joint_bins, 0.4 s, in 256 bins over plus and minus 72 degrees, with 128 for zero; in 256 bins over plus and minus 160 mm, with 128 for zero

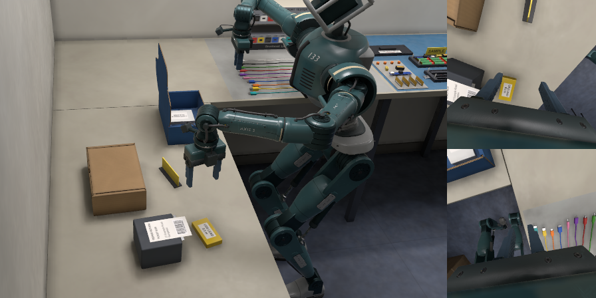R joints 105 69 -88 137 -74 97 -111, 299 -240 162, 0 0 -100, 1 -100 0, 26. L joints 99 54 -98 71 95 -91 -54, 539 400 125, 0 0 -100, -95 -33 0, 77. Torso joints 339. Base. Camera 792 1583 1105, -20 -79 -58, -98 19 8

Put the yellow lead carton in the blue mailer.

128 128 128 128 128 128 128 61 121 129 131 98 125 129 95 178 128 128 128 128
